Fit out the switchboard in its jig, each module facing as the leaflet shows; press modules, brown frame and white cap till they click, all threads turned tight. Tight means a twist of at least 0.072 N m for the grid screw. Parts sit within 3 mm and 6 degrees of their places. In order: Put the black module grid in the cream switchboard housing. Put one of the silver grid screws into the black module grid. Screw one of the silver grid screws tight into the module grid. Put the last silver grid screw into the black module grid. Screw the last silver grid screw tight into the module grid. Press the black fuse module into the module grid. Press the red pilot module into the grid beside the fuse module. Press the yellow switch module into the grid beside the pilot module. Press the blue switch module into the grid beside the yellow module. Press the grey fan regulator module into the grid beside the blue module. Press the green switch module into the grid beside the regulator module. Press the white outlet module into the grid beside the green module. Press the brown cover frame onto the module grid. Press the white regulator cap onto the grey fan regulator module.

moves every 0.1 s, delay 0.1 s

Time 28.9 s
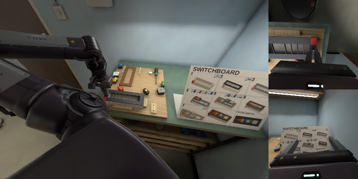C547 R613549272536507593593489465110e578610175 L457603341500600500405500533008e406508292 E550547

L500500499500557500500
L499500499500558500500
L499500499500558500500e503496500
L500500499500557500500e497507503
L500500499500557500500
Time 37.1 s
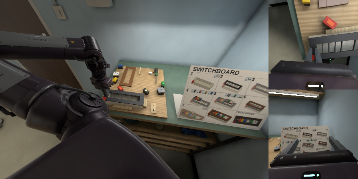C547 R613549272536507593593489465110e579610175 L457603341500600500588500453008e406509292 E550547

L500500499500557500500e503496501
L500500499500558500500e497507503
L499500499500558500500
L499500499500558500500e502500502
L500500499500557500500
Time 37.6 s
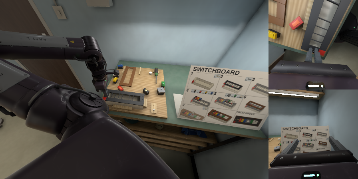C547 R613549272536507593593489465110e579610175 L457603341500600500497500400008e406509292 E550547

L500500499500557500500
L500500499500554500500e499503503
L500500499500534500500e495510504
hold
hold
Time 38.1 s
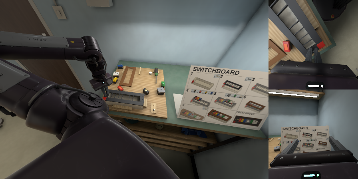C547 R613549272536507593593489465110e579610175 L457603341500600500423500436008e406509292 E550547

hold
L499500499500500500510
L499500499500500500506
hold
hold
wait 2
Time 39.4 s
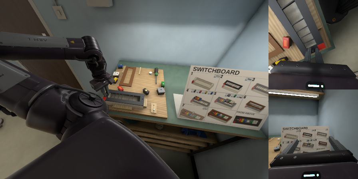C547 R613549272536507593593489465110e579610175 L457603341500600500442500418014e405510292 E550547

L499499499500442500500e496510503
L499499499500442500500
L500499499500443500500
L500499499501443501500e501498501
L500500499501442501500e503494500
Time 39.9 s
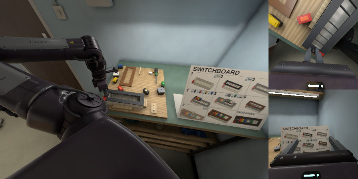C547 R613549272536507593593489465110e579610175 L457603341500600500546499411014e404514293 E550547

L500500498500442500500
L500499498500442499500
L499499499500442500500
L499499499500442500500e502497501
L500499499501443500500
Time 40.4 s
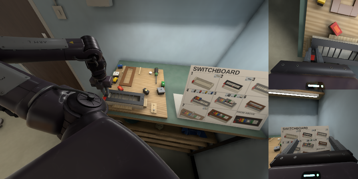C547 R613549272536507593593489465110e579610175 L457603341500600500600500502014e404514293 E550547

L500499498500443500500
L500500499500442500500
L500500499500442500500
L500499499500442500500e504493500
L499499499500442500500
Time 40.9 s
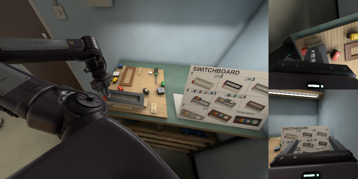C547 R613549272536507593593489465110e579610175 L457603341500600500543500590014e403515293 E550547

L500499499500443500500
L500499499500443500500
L499500499500442500500
L499500499500442500500e504492500
L500499499500442500500
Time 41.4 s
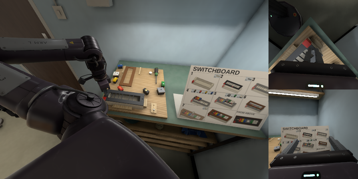C547 R613549272536507593593489465110e579610175 L457603341500600500438500579014e403515293 E550547

L500499498500442500500
L500499499500442500500
L500499499500456500486
L500499499500479500500
hold
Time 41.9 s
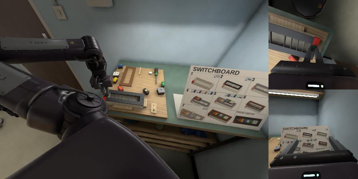C547 R613549272536507593593489465110e578610175 L457603341500600500401500488014e403515294 E550547

hold
hold
hold
L500500499500513500500
L500500499500537500500
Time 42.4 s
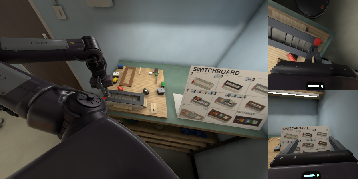C547 R613549272536507593593489465110e578610175 L457603341500600500401500486008e403515294 E550547

L500500499500553500500
L499500499500557500500
L499500499500557500500
L499500499500557500500
L499500499500558500500
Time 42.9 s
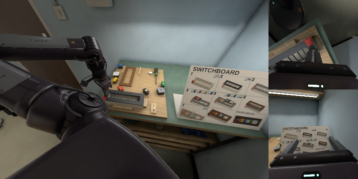C547 R613549272536507593593489465110e578610175 L457603341500600500435500576008e405511293 E550547

L499500499500558500500
L499500499500558500500
L499500499500558500500e499503501
L500500499500557500500e496508503
L500500499500557500500
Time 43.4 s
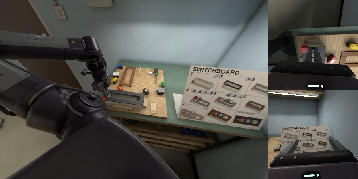C547 R613549272536507593593489465110e578610175 L457603341500600500539500592008e406509292 E550547

L500500499500558500500
L500500499500558500500
L500500499500558500500e497506502
L500500499500558500500
L500500500500558500500e501500502
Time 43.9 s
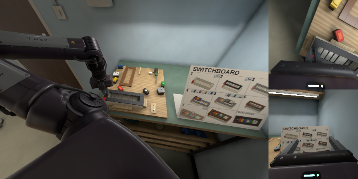C547 R613549272536507593593489465110e578610175 L457603341500600500600500506008e406509292 E550547

L499500499500557500500
L499500499500558500500e498504502
L500500499500558500500e497507503
L500500499500557500500
L499500499500558500500
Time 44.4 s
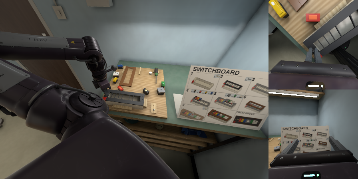C547 R613549272536507593593489465110e579610175 L457603341500600500550500414008e406509292 E550547

L499500499500558500500e500500501
L500500499499558500500e496507504
L500500499499558500500
L500500499500557500500
L499500499500544500500e502496500
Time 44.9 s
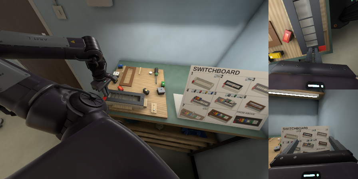C547 R613549272536507593593489465110e579610175 L457603341500600500445500417008e406509292 E550547

L499500499500521500500
hold
hold
L499500499500500500510
L499500499500500500506
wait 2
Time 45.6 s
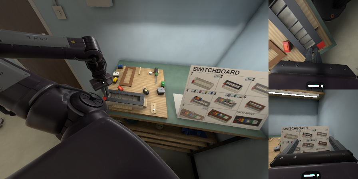C547 R613549272536507593593489465110e579610175 L457603341500600500423500436008e407508292 E550547

L500500499500496500500
L500500499500476500500
L500500499500454500500
L500500499500444500500
L499500499500442500500
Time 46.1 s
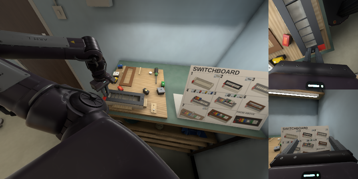C547 R613549272536507593593489465110e579610175 L457603341500600500451500413014e406509292 E550547

L499500499500442500500
L499500499500442500500e496510504
L499500499500442501500
L500500499500442500500
L500500499501442500500
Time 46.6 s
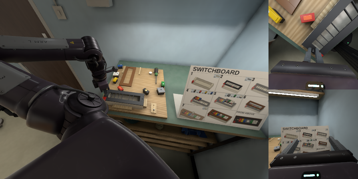C547 R613549272536507593593489465110e578610175 L457603341500600500556500417014e404513293 E550547

L499500499500442500500e502497500
L499500499500442500500
L500500499500442500500
L500500499500442500500
L499500500500442500500
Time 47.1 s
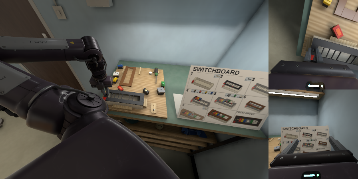C547 R613549272536507593593489465110e578610175 L457603341500600500599500513014e403514293 E550547

L499500499500443500500e503493499
L500500498500442501500
L500500498500442501500
L500500500501442500500
L499500500500443500500
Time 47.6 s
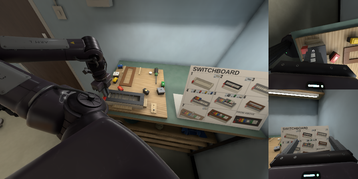C547 R613549272536507593593489465110e578610175 L457603341500600500532500595014e404514294 E550547

L499500499500443500500e502494499
L500500499500442500500
L500500499500442500500
L500500500500442500500
L499500499500442500500
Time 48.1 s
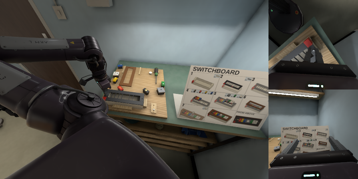C547 R613549272536507593593489465110e578610175 L457603341500600500430500571014e403514294 E550547

L499500499501442500500e502495499
L500500499501446500486e505491499
L500500499500467500500
L500500499500489500500
hold
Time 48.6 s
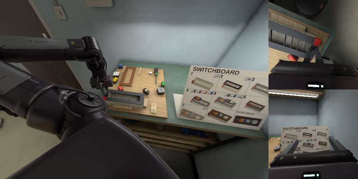C547 R613549272536507593593489465110e578610175 L457603341500600500401500485014e404513294 E550547

L499500499
hold
L499500499500504500500
L499500499500525500500
L499500499500547500500
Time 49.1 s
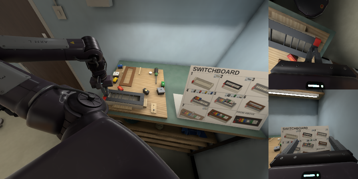C547 R613549272536507593593489465110e578610175 L457603341500600500400500491008e404513293 E550547

L499500499500556500500
L500500499500557500500
L500500499500557500500
L500500499500558500500
L500500499500558500500e501499502
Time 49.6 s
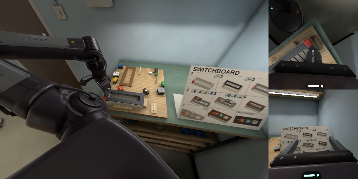C547 R613549272536507593593489465110e579610175 L457603341500600500444500583008e406509292 E550547

L500500499500558500500e497507503
L500500499500558500500
L500500499500558500500
L500500499500558500500
L500501498500558500500e498505503
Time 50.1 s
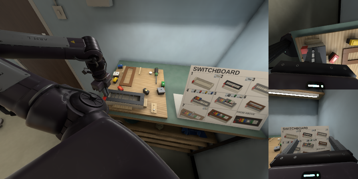C547 R613549272536507593593489465110e579610175 L457603341500600500549500587008e406508292 E550547

L500501498500558500500e495508503
L499501499500558500500
L499501499500557500500
L499501499500557500500e499502501
L499501499500558500500e496508503
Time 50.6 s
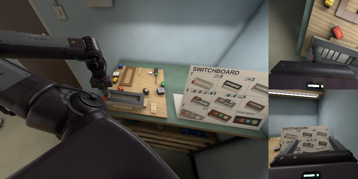C547 R613549272536507593593489465110e578610175 L457604341500600500600500495008e407508292 E550547

L499501499500558500500
L499501499500558500500
L499501499500558500500e502498501
L499501499500558500500e497508503
L499501499500558500500
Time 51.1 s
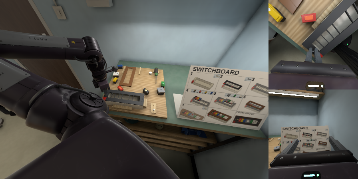C547 R613549272536507593593489465110e578610175 L457603341500600500540500408008e406508292 E550547

L499501499500557500500
L499501500500557500500e503495501
L499501500500558500500
L499501500500554500500e497506503
L499501499500534500500
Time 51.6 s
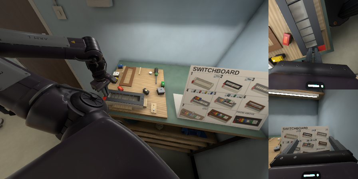C547 R613549272536507593593489465110e578610175 L457603341500600500437500423008e407507292 E550547

hold
hold
hold
L499501500500500500510
L499501500500500500506
hold
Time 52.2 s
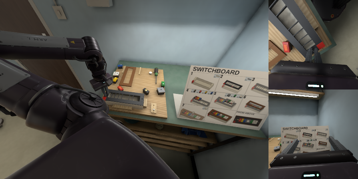C547 R613549272536507593593489465110e579610175 L457603341500600500422500437008e406509292 E550547

hold
hold
hold
L500501499500486500500
L500501499500462500500e496508504
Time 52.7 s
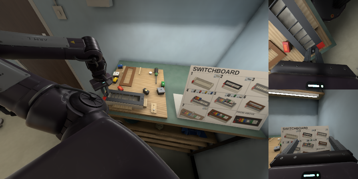C547 R613549272536507593593489465110e579610175 L457603341500600500422500437014e406509292 E550547

L499501500500447500500
L499501500500443500500
L499501500500442500500
L499501499500441500500
L500501499500442500500e496510503
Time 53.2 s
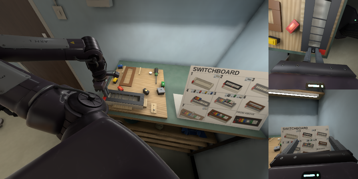C547 R613549272536507593593489465110e578610175 L457604341500600500503500400014e404512293 E550547

L499501499500442500500e498505502
L499501499500442500500e503495500
L499501498500442500500
L499501498500442500500
L499501499500442500500
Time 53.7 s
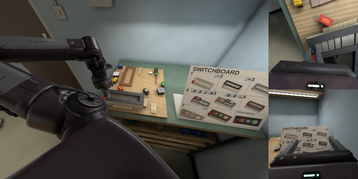C547 R613549272536507593593489465110e578610175 L457603341500600500591500459014e404513293 E550547

L499501500500442500500e501499502
L499501500500442500500e503494500
L500501500500442500500
L499500499500442500500
L499500500500442500500
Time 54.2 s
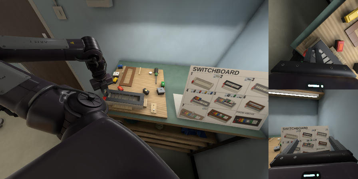C547 R613549272536507593593489465110e578610175 L457604341500600500577500563014e404513294 E550547

L499500500500442500500e502498501
L500501500500442500500e504494501
L500500499500442500500
L499501499500443500500
L499500499500442500500
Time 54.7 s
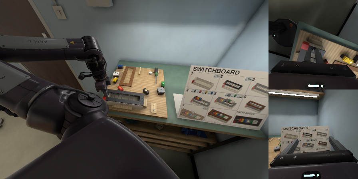C547 R613549272536507593593489465110e579610175 L457603341500600500478500598014e404513293 E550547

L500500499500442500500e502496502
L500501499500442500500
L500500499500442500500
L499500499500442500500
L499500500500456500486
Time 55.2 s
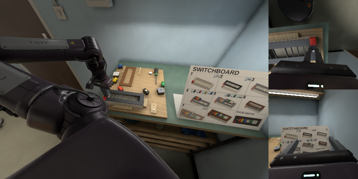C547 R613549272536507593593489465110e578610175 L457604341500600500403500524014e403514294 E550547

L499500500500479500500
hold
L500500499
hold
hold
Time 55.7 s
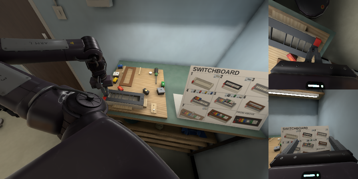C547 R613549272536507593593489465110e578610175 L457604341500600500401500483008e403515294 E550547

L500500499500514500500
L500500499500537500500
L500500499500552500500
L500500499500557500500
L500500499500558500500
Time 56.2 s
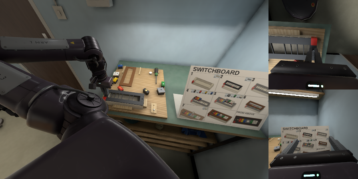C547 R613549272536507593593489465110e578610175 L457604341500600500405500530008e404514294 E550547

L500500499500558500500
L500500499500558500500
L500500498500558500500
L500500498500558500500
L499500499500558500500e500501501
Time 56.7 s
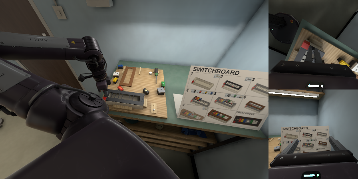C547 R613549272536507593593489465110e578610175 L457604341500600500485500599008e406509292 E550547

L499500499500557500500e498507503
L500501499500557500500
L500501499500558500500
L500501499500558500500e501498501
L499501499500558500500e497507503
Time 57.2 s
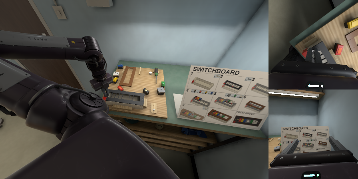C547 R613549272536507593593489465110e579610175 L457603341500600500582500558008e407508292 E550547

L499501499500558500500
L499501499500558500500
L499501499500558500500e503496500
L499501499500557500500e497507503
L499501499500558500500
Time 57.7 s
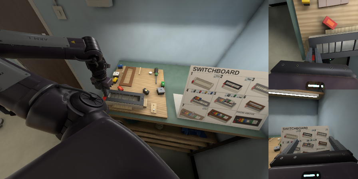C547 R613549272536507593593489465110e578610175 L457603341500600500588500453008e407508292 E550547

L499501499500558500500e501498502
L499501499500558500500
L499501499500558500500e499504502
L499501499500557500500e497508503
L499501499500558500500
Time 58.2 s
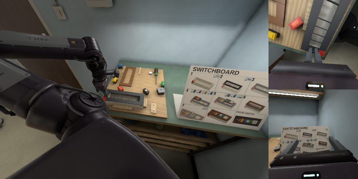C547 R613549272536507593593489465110e578610175 L457604341500600500497500400008e406509292 E550547

L499501499500558500500
L499501499500544500500
L499501499500521500500
hold
hold
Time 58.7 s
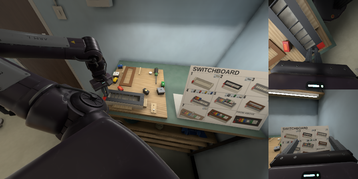C547 R613549272536507593593489465110e578610175 L457603341500600500423500436008e407507292 E550547

L499501499500500500510
L499501499500500500506
L499501499500499500500
hold
hold
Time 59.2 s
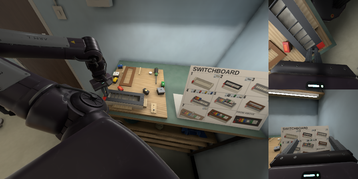C547 R613549272536507593593489465110e578610175 L457603341500600500422500437008e407507292 E550547

hold
L500501499500496500500
L500501499500477500500
L499501499500457500500e496509504
L499501500500448500500
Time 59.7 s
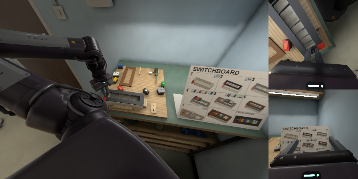C547 R613549272536507593593489465110e578610175 L457603341500600500433500426014e407508292 E550547

L499502500500446500500
L499501499500446500500
L499501499500447500500
L499501499500447500500
L500501499500446500500e496510504
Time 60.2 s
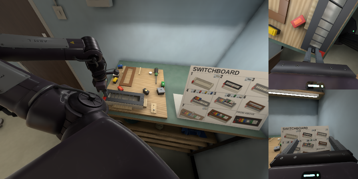C547 R613549272536507593593489465110e578610175 L457604341500600500526500404014e405511293 E550547

L500501499500447500500
L499501499500447500500
L499501499500447500500e504495501
L499501499500447500500
L499501499500447500500
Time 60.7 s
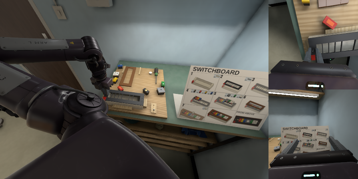C547 R613549272536507593593489465110e578610175 L457603341500600500596500472014e404513293 E550547

L499501500500447500500
L499501499500447500500
L499501499500446500500e502497501
L499501500500446500500e504492500
L500501499500451500486
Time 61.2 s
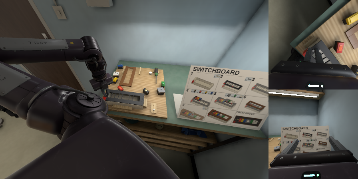C547 R613549272536507593593489465110e578610175 L457604341500600500574500567014e404514293 E550547

L500501499500470500500
L499501500500489500500
hold
hold
hold
